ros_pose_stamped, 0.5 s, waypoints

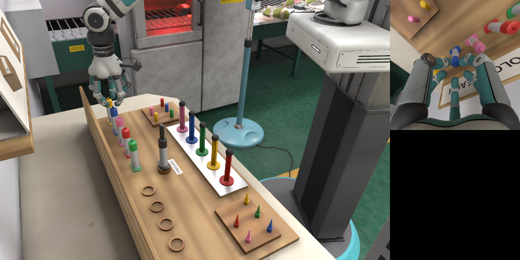R 753 32 140, 0 0 -100, 92 40 0, 38, tips 0 -27 146, 26 -9 147, 16 22 146, -16 22 147, -26 -9 147. Base. Camera 554 879 588, -7 -82 -56, -100 8 1
pose: {position: {x: 0.7531, y: 0.0323, z: 0.1396}, orientation: {x: -0.548, y: -0.837, z: 0.000, w: 0.001}}
gripper: {position: 0.0378}
thumb: {thumb_x: 0.0000, thumb_y: -0.0266, thumb_z: 0.1463}
index: {index_x: 0.0263, index_y: -0.0086, index_z: 0.1465}
middle: {middle_x: 0.0158, middle_y: 0.0217, middle_z: 0.1464}
ring: {ring_x: -0.0161, ring_y: 0.0220, ring_z: 0.1465}
little: {little_x: -0.0255, little_y: -0.0086, little_z: 0.1466}
base: {forward: 0.0000, left: 0.0000, turn_left: 0.000}

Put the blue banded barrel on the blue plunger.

pose: {position: {x: 0.7535, y: 0.0334, z: 0.1003}, orientation: {x: -0.551, y: -0.834, z: 0.000, w: 0.000}}
gripper: {position: 0.0376}
thumb: {thumb_x: 0.0000, thumb_y: -0.0264, thumb_z: 0.1462}
index: {index_x: 0.0261, index_y: -0.0087, index_z: 0.1465}
middle: {middle_x: 0.0157, middle_y: 0.0216, middle_z: 0.1465}
ring: {ring_x: -0.0154, ring_y: 0.0214, ring_z: 0.1467}
little: {little_x: -0.0251, little_y: -0.0086, little_z: 0.1463}
base: {forward: 0.0000, left: 0.0001, turn_left: 0.000}
